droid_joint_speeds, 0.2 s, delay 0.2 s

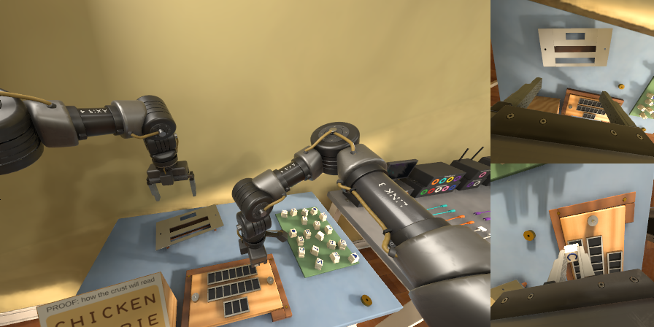R joints 99 10 -115 118 -69 -4 104, 420 -101 93, 4 -5 -100, -100 -4 -4, 21. L joints 115 10 -116 77 -75 29 155, 597 140 264, 0 0 -100, 0 -100 0, 110. Torso joints 802. Base. Camera 138 -15 660, 83 -16 -54, -19 -98 0

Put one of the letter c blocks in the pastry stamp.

[-0.01, -0.04, 0.01, -0.01, -0.01, 0.00, 0.03, 1.00, 0.00, 0.04, 0.01, 0.03, 0.01, -0.01, 0.00, 0.00, 0.000, 0.000, 0.000, 0.00]
